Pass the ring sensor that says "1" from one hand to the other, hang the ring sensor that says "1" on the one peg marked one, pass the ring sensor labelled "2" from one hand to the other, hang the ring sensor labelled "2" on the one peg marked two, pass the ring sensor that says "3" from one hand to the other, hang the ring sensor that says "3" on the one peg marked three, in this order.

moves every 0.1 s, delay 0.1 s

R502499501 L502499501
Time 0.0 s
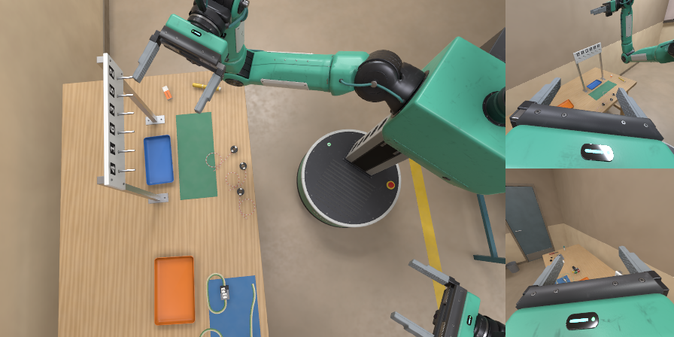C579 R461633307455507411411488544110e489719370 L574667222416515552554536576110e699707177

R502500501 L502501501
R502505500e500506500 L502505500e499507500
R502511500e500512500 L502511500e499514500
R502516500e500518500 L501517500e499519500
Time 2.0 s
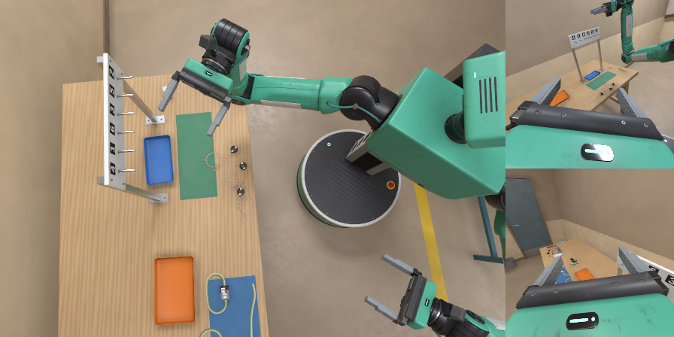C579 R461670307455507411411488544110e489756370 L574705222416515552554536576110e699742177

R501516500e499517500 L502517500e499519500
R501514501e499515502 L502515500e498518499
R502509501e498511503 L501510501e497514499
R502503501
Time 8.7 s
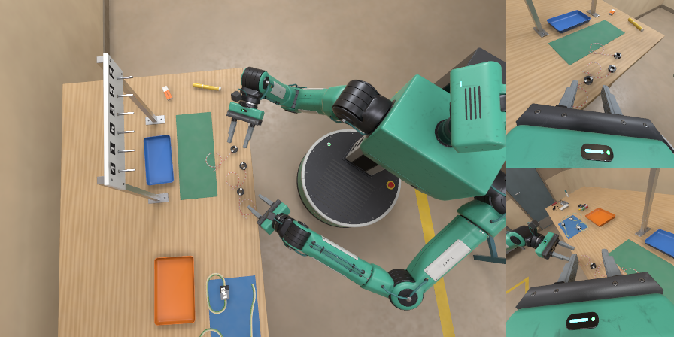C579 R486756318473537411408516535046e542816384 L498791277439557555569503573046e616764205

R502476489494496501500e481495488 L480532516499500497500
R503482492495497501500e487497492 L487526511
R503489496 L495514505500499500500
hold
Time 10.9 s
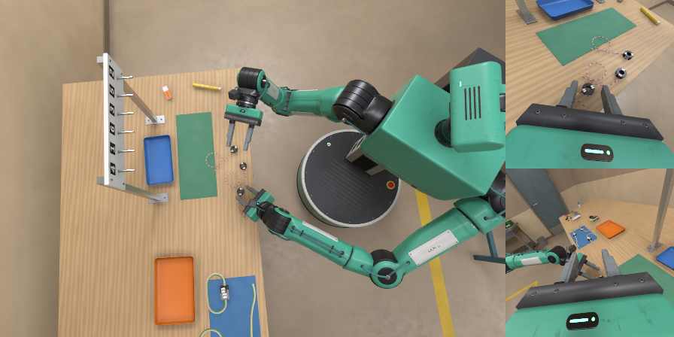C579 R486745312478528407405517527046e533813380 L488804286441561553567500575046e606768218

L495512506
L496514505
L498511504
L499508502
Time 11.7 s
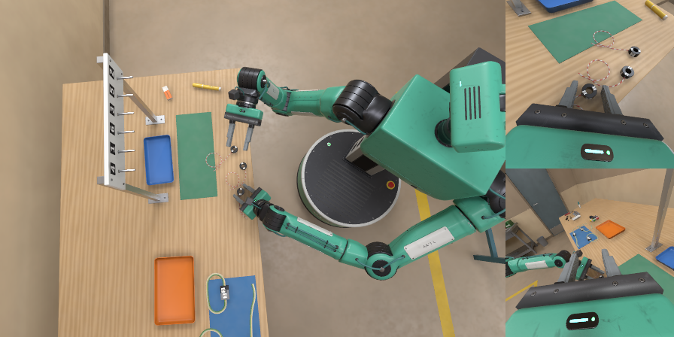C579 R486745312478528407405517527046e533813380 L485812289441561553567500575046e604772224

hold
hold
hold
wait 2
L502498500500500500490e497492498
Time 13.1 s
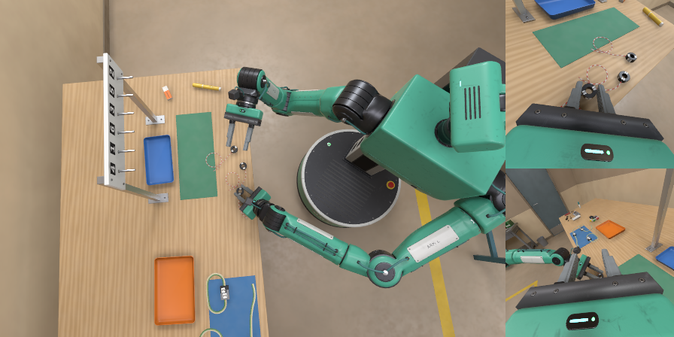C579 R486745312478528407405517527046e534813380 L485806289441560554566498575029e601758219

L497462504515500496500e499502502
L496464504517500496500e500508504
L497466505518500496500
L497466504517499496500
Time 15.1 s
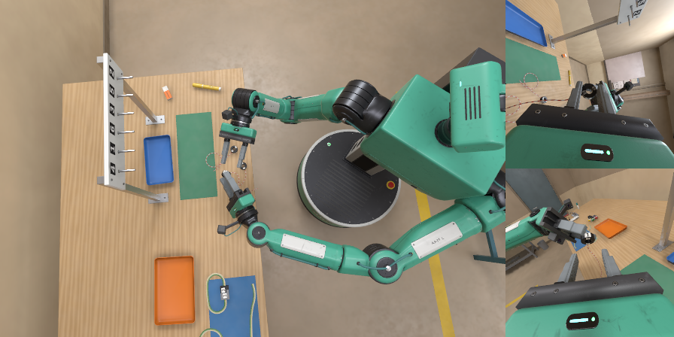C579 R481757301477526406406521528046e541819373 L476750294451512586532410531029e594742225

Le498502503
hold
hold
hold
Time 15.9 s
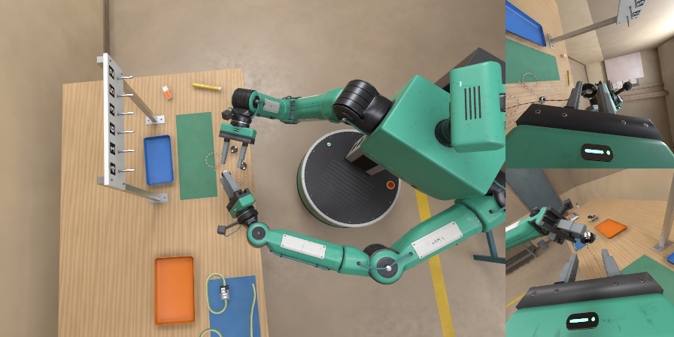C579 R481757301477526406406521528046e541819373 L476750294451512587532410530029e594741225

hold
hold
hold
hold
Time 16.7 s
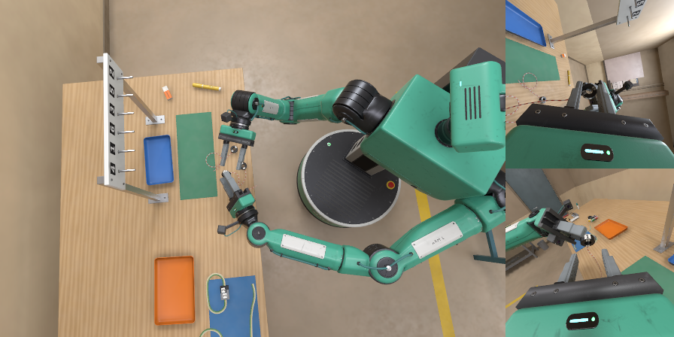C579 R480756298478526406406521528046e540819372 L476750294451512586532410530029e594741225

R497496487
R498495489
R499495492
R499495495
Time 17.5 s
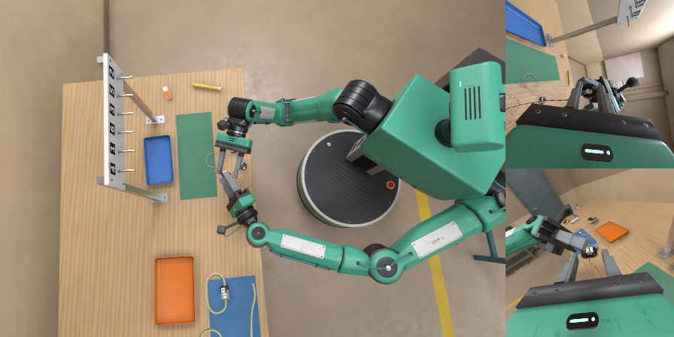C579 R478755292478526406406521528046e535817370 L476750294451512586532410530029e594742225

hold
hold
hold
hold
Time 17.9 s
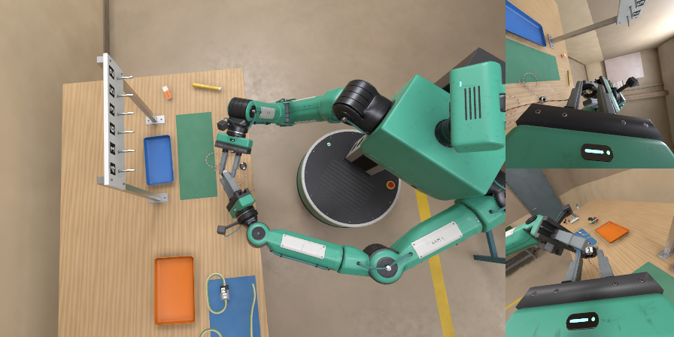C579 R478755292477526406407521528029e535817369 L476750294451512587532410530029e594741225

R502499501500500500490
hold
hold
hold
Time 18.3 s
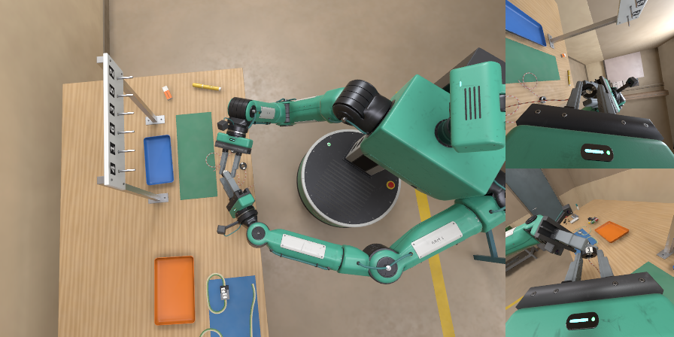C579 R478755292477526406407521529029e535817370 L476750294451512587532410530029e594741225

hold
hold
hold
hold
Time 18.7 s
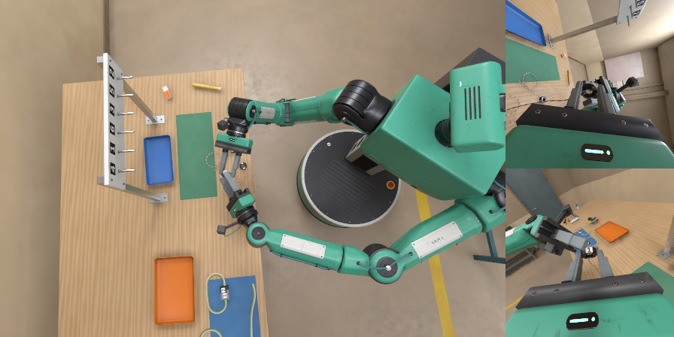C579 R478755292477526406407521529029e535817370 L476750294451512587532410530029e594741225

hold
hold
hold
hold
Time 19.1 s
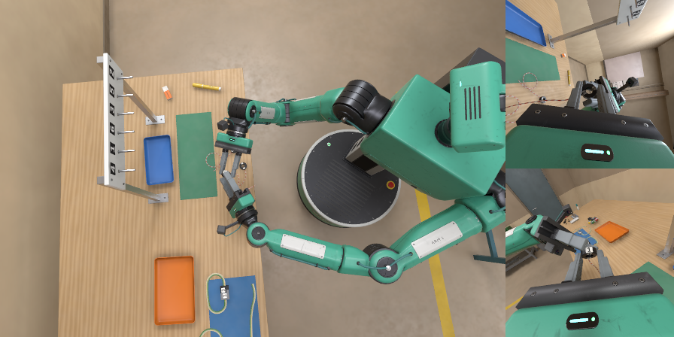C579 R478755292477526406407521529029e535817370 L476750294451512587532410530029e594741225

hold
hold
hold
L502499500500500500513
hold
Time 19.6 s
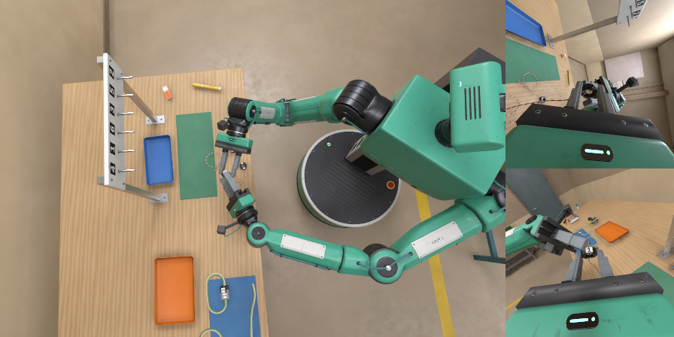C579 R478755292477526406407521529029e535817370 L476750294451512587532410530029e594741225

hold
hold
R502499502 L502498499
R503501505 L501496492
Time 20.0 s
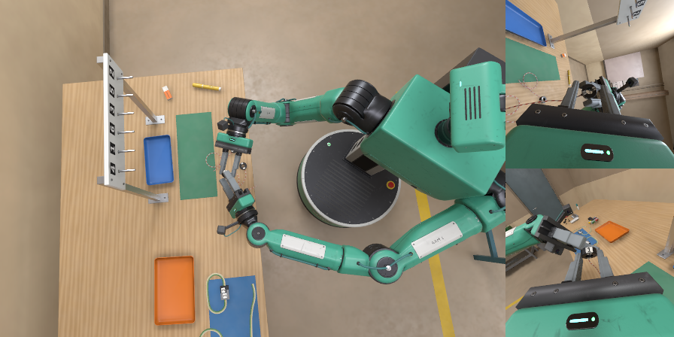C579 R478755292477526406407521528029e535817370 L476750294451512587532410530042e594741225

R502500509500503499500 L504496485498500501500e501504497
R495493512501509497500 L511499480494500502500e508507487
R489486514503515495500 L518504479491500504504
R487483513503517494500 L522509481488501506500
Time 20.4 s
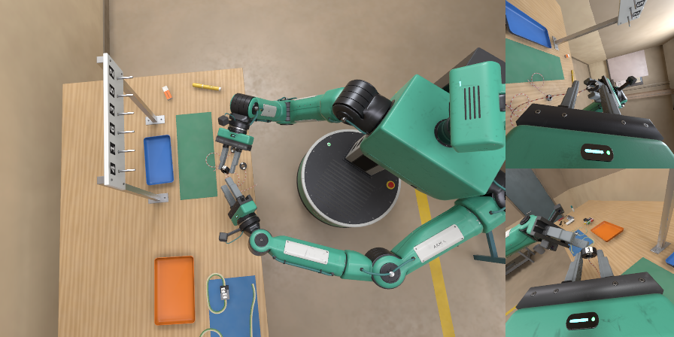C579 R477754296470528409410524537029e536817371 L478750287451516586534413535043e596743222

R487483513503517494500e479487502 L524513484485501506500
R486485513504517494500e477485501 L524513485484501506500
R486484513504517494500e475482504 L525513485485501506500
R486483513503517494500 L525513484485501507500
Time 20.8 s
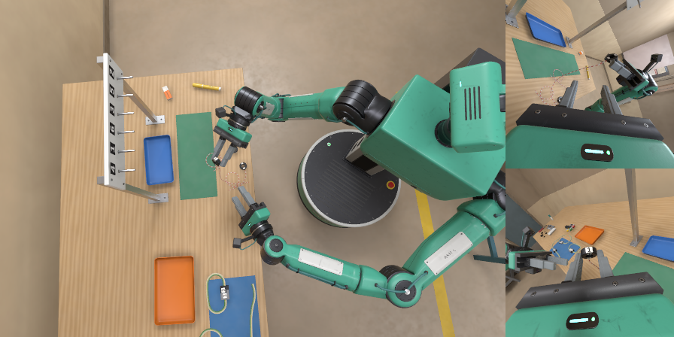C579 R470747302451536421425529559029e527812373 L488756280450529581542426553046e604740210

R486481512503517494500 L525514484485501507500
R483478510503517494500 L525513484484501506500
R481474508503517494500 L525513484484501506500
R478470505503517494500e461449515 L524513484485501506500
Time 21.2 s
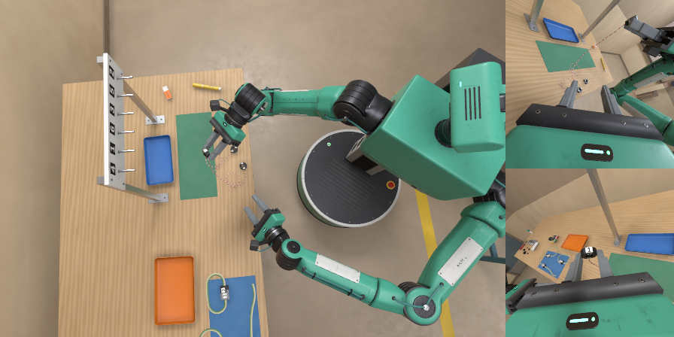C579 R463739306437545437445533577029e514801375 L498762272447542573549445567046e614734199

R476466503503517494500e462437524 L524513484485501506500
R474462501503516494500e464428521 L524512484484501506500
R474461499503515494500e469428514 L524511484485501506500
R476464498502514495500 L521510486487501505500
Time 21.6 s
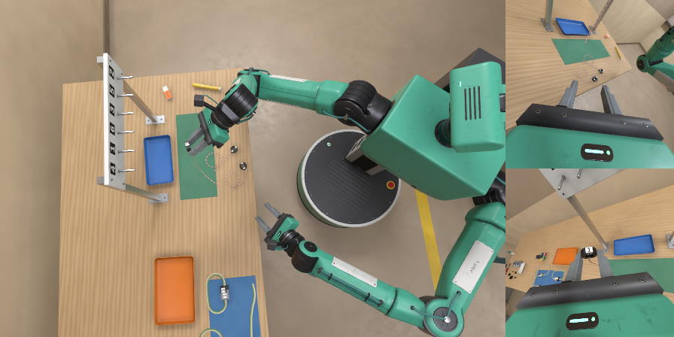C579 R451725307429554456469532589029e498775383 L508768265443552563554466577046e622725192

R479466497502512496500 L519509487489501505500
R482472499502509497500e495431522 L517509489490501504500
R484481500501506498500e500451516 L516508490490500504500e508478499
R485487500500504499500e497478500 L516506491490500504500e506471502
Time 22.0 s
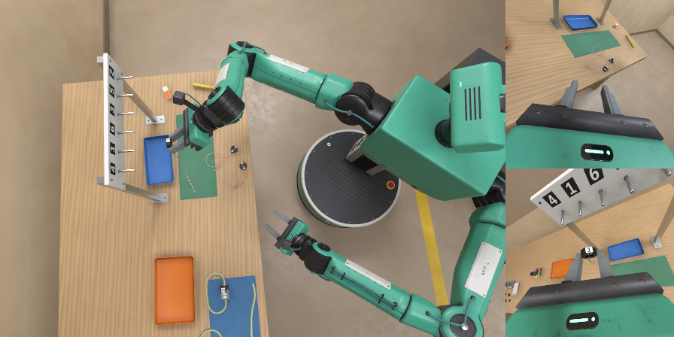C579 R441713306426560471487530595029e491743390 L515773260439558555557483581046e629717189

R486491499500503499500e492499484 L515506490491501504500e505471504
R487494498500502499500 L514507489491501503500e504475505
R490497497 L512506491492500503500e502481505
R496498499 L508502496e501490503
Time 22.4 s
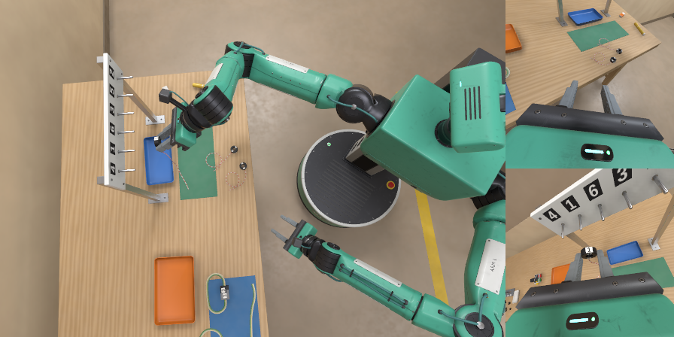C579 R435710305426562474492530595029e489739387 L521776255436561547558498581046e631704191

hold
hold
hold
L501499500
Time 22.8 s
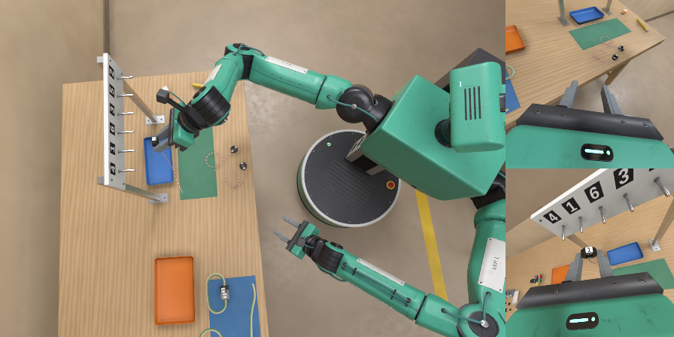C579 R434709305426561474491530595029e488740386 L522777255436561546558500582046e632701191

hold
hold
hold
hold
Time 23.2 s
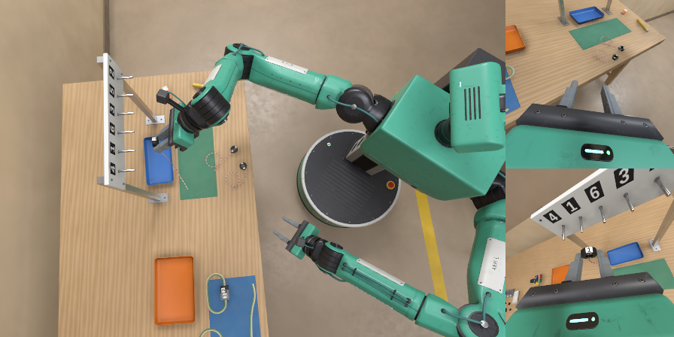C579 R434709305426561474491530595029e488740386 L522777255436561546558500582046e632701191

hold
hold
hold
hold
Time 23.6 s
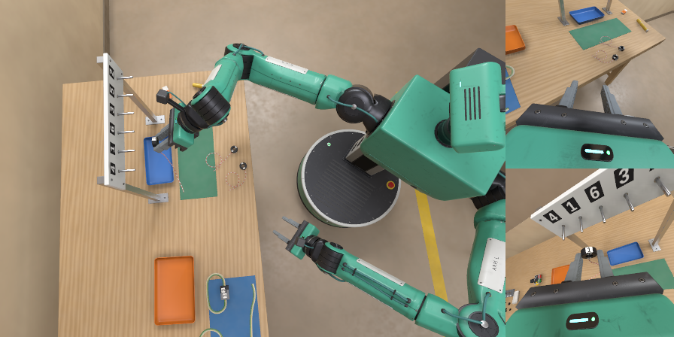C579 R434709305426561474491530595029e488740386 L522777255436561546558500582046e632701191

hold
hold
hold
hold
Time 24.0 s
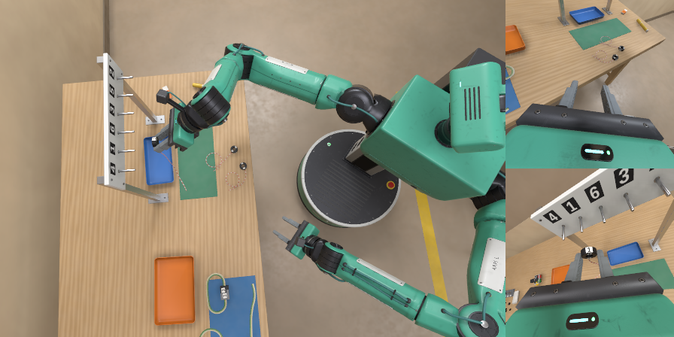C579 R434709305426561474491530595029e488740386 L522777255436561546558500582046e632701191

hold
hold
hold
hold
R481502492500501500500
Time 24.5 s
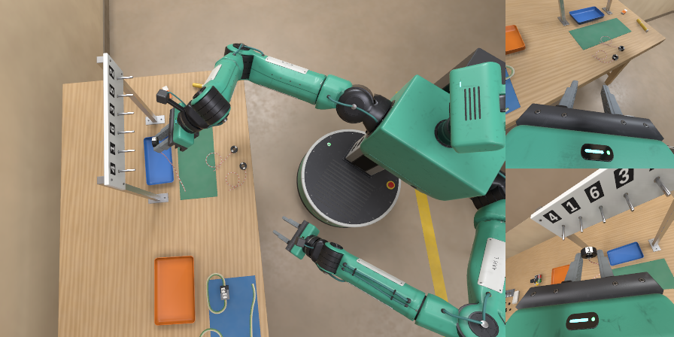C579 R434709305426561474491530595029e488740386 L522777255436561546558500582046e632701191

R465505485500502499500
R473505486
R491501495
hold
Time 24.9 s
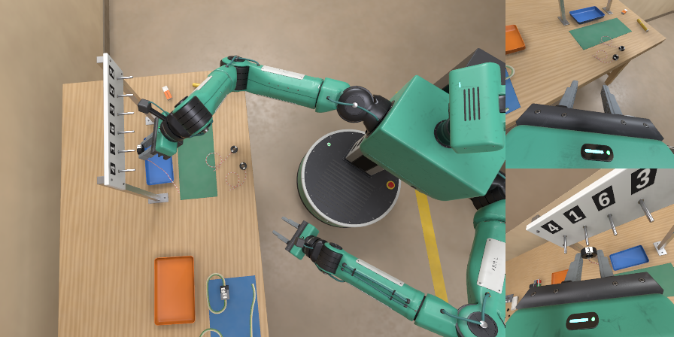C579 R423712300426563475493530595029e485743377 L521777254436561546558500582046e632701191

hold
hold
hold
R500499498
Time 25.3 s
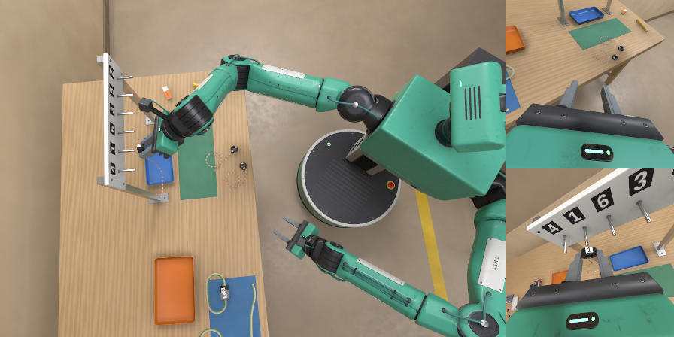C579 R424711301426562475493530595029e485743377 L522777255436561546558500582046e632701191

R501499499
hold
hold
hold
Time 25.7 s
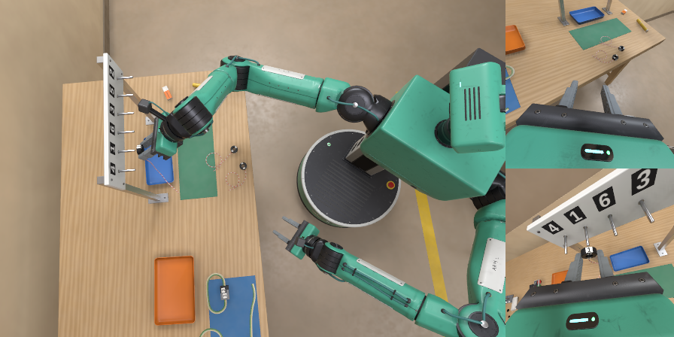C579 R423712301426562475493530595029e485743377 L522777255436561546558500582046e632701191

hold
hold
hold
R502498500
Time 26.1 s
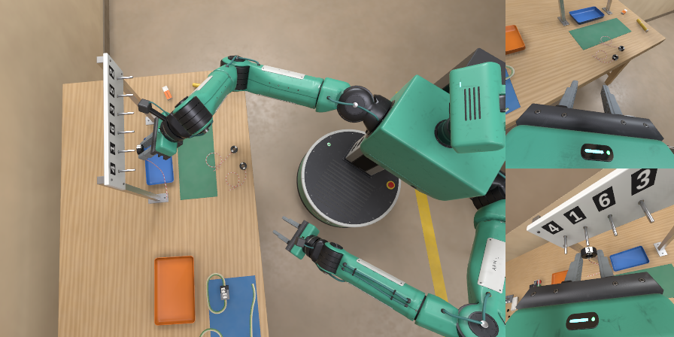C579 R423712301426562475493530595029e485743377 L522777255436561546558500582046e632701191

hold
hold
hold
hold
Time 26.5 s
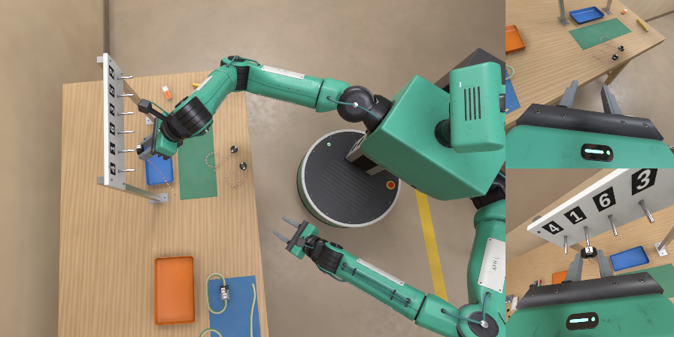C579 R423711300426562475493530595029e485743377 L522777255436561546558500582046e632701191

hold
hold
hold
R498498501
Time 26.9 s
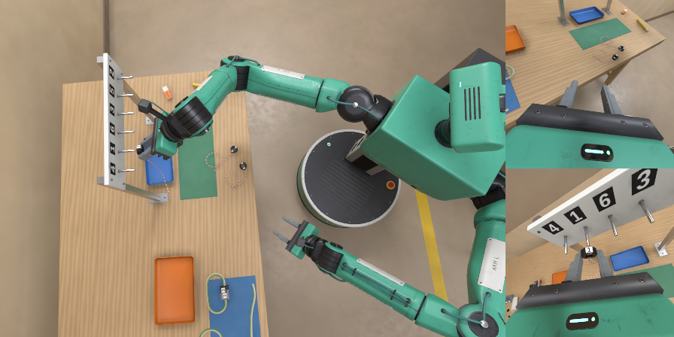C579 R423711300426562475493530595029e485743377 L522777255436561546558500582046e632701191

R493498501
R488499500500499500500
R485499498
R483499498
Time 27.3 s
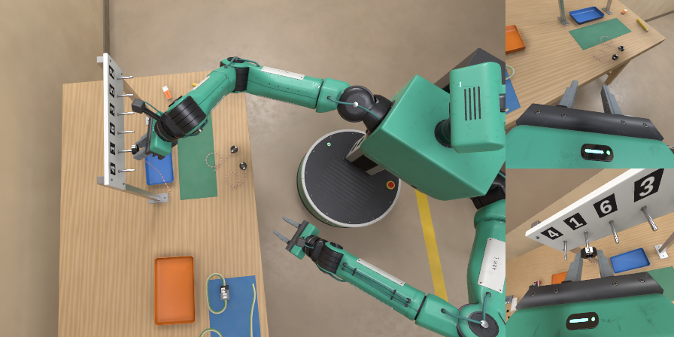C579 R419712300426562474492530595029e485743376 L522777255436561546558500582046e632701191

R483499498
R488500499
R493500500500500501513
hold
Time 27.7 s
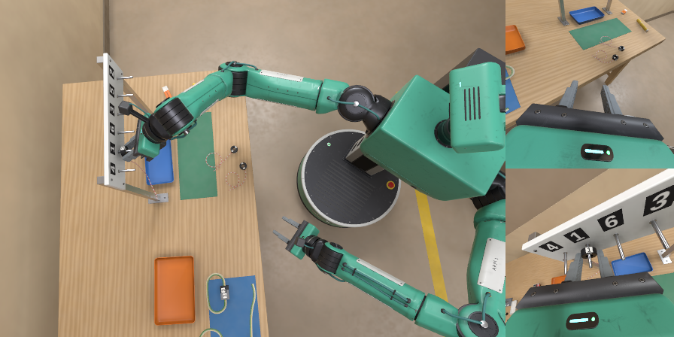C579 R412712299426562474492530595029e484743372 L522777255436561546558500582046e632701191

hold
hold
hold
hold
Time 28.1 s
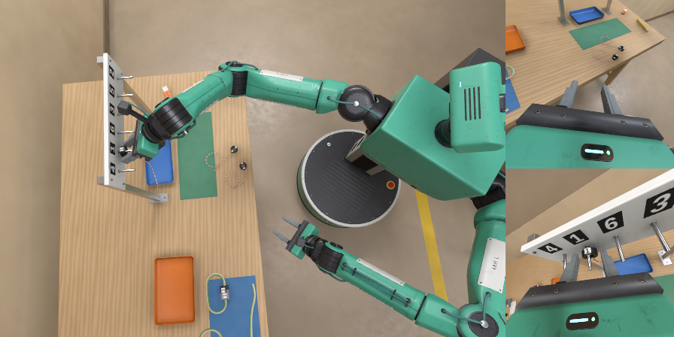C579 R412712300426562474492530595042e484743372 L522777255436561546558500582046e632701191

hold
hold
R503497501
hold
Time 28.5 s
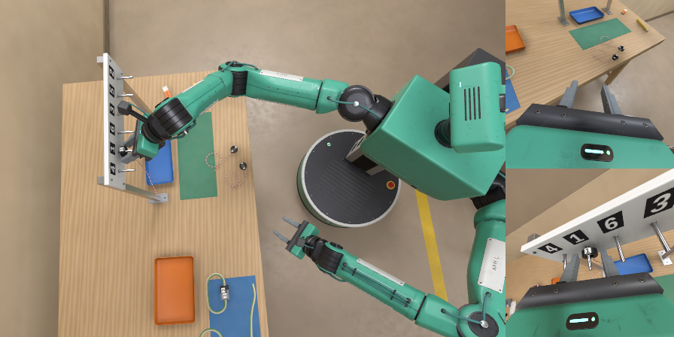C579 R412712300426562474492530595042e484743372 L522777255436561546558500582046e632701191

hold
hold
hold
hold
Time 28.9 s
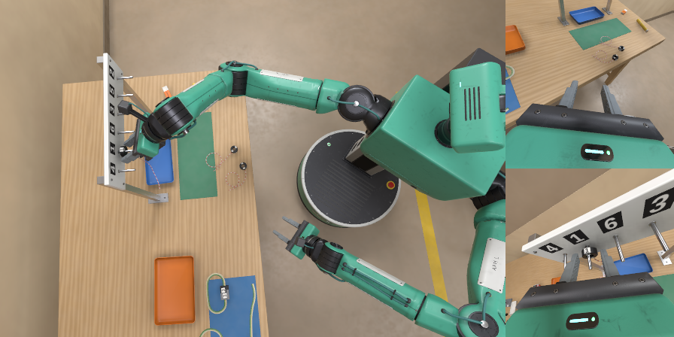C579 R412712300426562474492530595042e484743372 L522777255436561546558500582046e632701191

hold
hold
hold
hold
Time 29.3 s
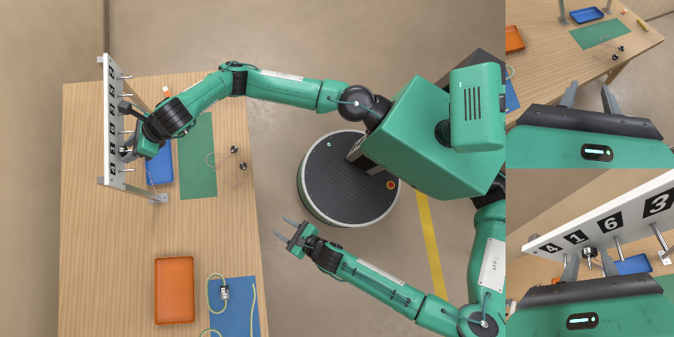C579 R412712300426562474492530595042e484743372 L522777255436561546558500582046e632701191

hold
hold
hold
hold
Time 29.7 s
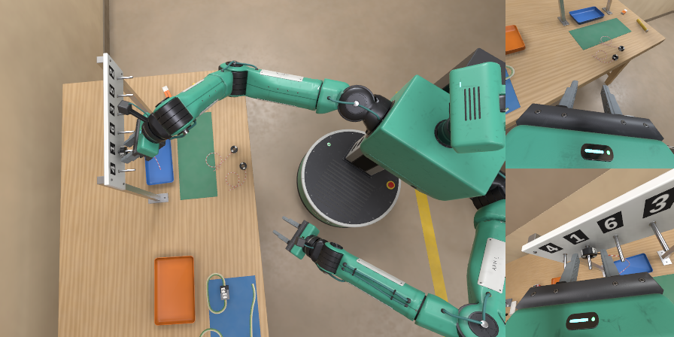C579 R412712300426562474492530595042e484743372 L522777255436561546558500582046e632701191

hold
hold
hold
hold
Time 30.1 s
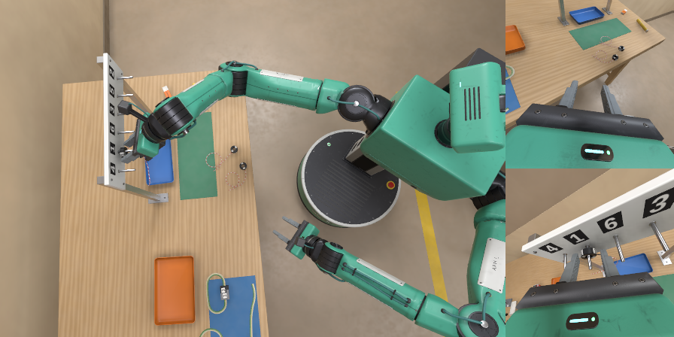C579 R412712300426562474492530595042e484743372 L522777255436561546558500582046e632701191

hold
hold
hold
hold
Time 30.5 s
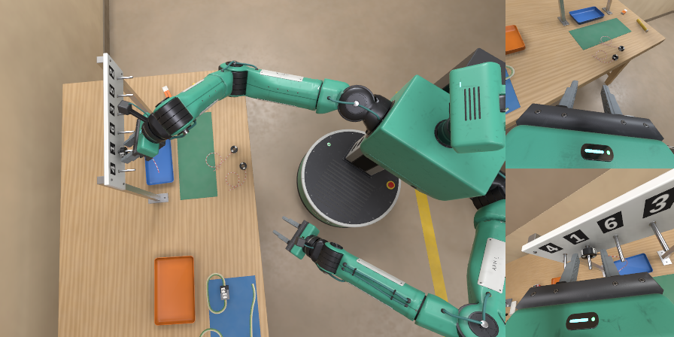C579 R412712300426562474492530595042e484743372 L522777255436561546558500582046e632701191

hold
hold
hold
hold
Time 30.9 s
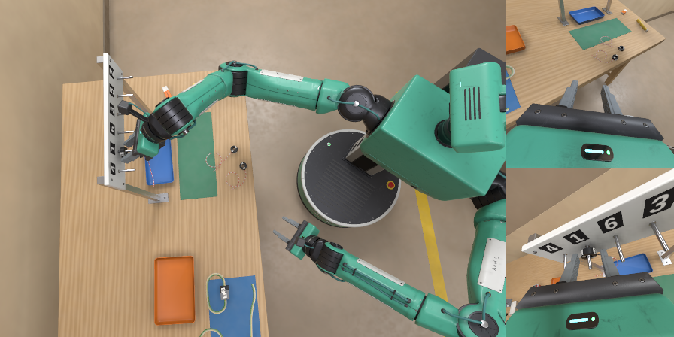C579 R412712300426562474492530595042e484743372 L522777255436561546558500582046e632701191

hold
hold
hold
hold
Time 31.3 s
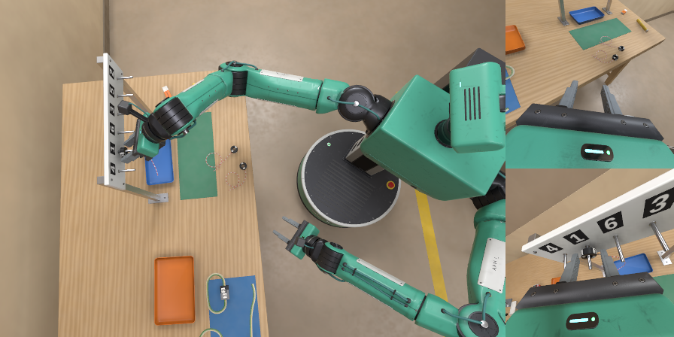C579 R412712300426562474492530595042e484743372 L522777255436561546558500582046e632701191

hold
hold
hold
hold
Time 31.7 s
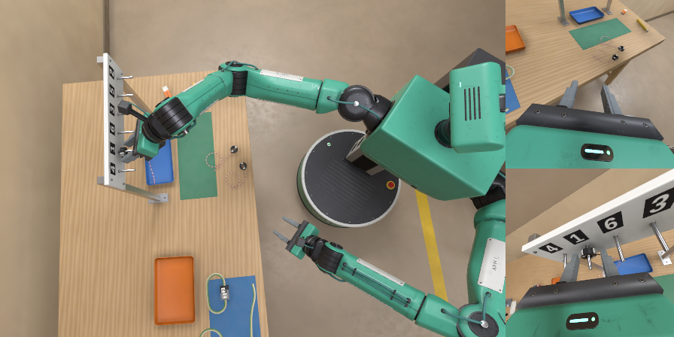C579 R412712300426562474492530595042e484743372 L522777255436561546558500582046e632701191

hold
hold
hold
hold
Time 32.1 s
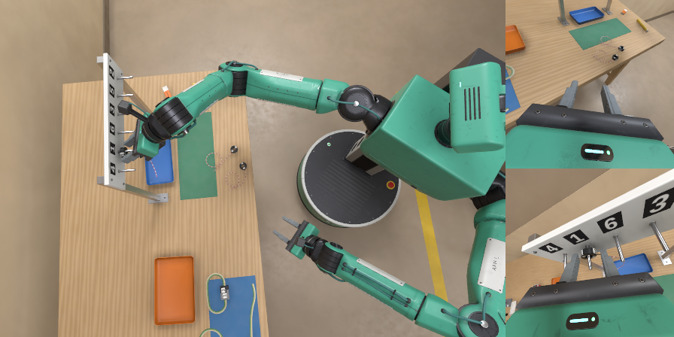C579 R412712300426562474492530595042e484743372 L522777255436561546558500582046e632701191

hold
hold
hold
hold
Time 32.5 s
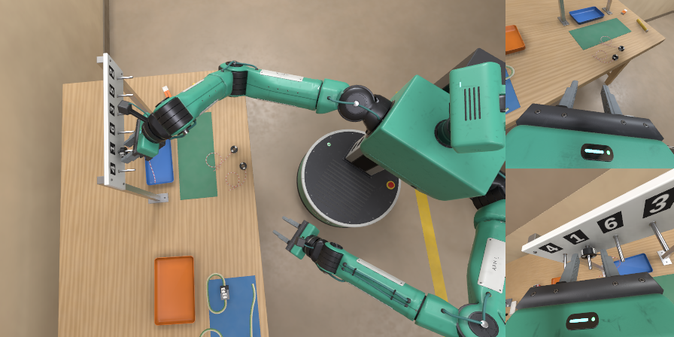C579 R412712300426562474492530595042e484743372 L522777255436561546558500582046e632701191

hold
hold
hold
hold
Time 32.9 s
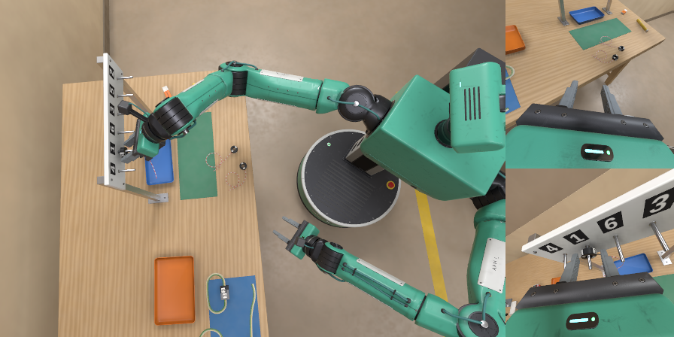C579 R412712300426562474492530595042e484743372 L522777255436561546558500582046e632701191

hold
hold
R511497502
R522496503500500500504
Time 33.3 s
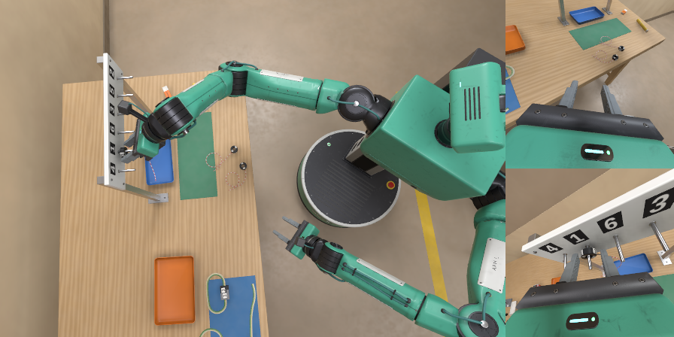C579 R412712300426562474492530595042e484743372 L522777255436561546558500582046e632701191

R534495503500499500500
R540497501501497500500
R540505496502491501500
R536514490504486502500
